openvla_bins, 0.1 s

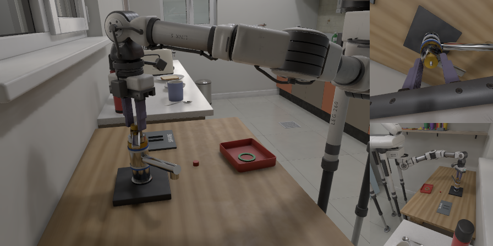R -120 1 681, 5 93 36, 77 20 -61, 34. Base. Camera 413, -5 -93 -35

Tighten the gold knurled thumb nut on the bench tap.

128 128 128 125 89 112 79 128 128 128
